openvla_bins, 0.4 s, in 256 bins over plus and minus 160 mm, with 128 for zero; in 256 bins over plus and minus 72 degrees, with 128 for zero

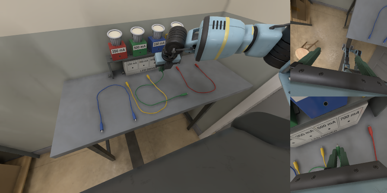R 92 -157 573, -9 21 97, 98 -17 13, 11. L -384 66 112, 0 63 78, 94 -27 22, 110. Base. Head -20 51. Camera 1263, 0 -63 -78

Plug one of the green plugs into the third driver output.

119 117 145 129 122 121 0 128 128 128 128 128 128 255 128 128 128 128 128
